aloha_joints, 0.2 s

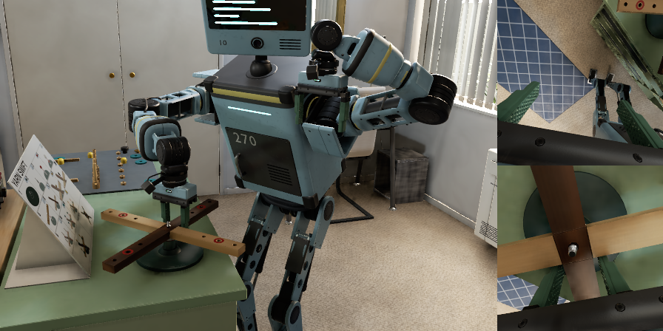R joints 112 1 -95 69 -90 85 59, 527 49 76, 1 0 -100, 18 -98 0, 48. L joints 165 71 -99 118 -54 115 -126, 320 351 368, 0 -1 -100, 0 -100 1, 110. Torso joints 437. Base. Camera 1346 941 643, -75 -59 -31, -62 78 1
[2.883, 1.237, -1.735, 2.063, -0.944, 2.015, -2.193, 1.00, 1.950, 0.011, -1.654, 1.211, -1.570, 1.482, 1.025, 0.44, 0.437, 0.000, 0.000, 0.000]

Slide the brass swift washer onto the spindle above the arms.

[2.883, 1.237, -1.735, 2.063, -0.944, 2.015, -2.193, 1.00, 1.950, 0.011, -1.654, 1.212, -1.570, 1.481, 1.026, 0.44, 0.437, 0.000, 0.000, 0.000]
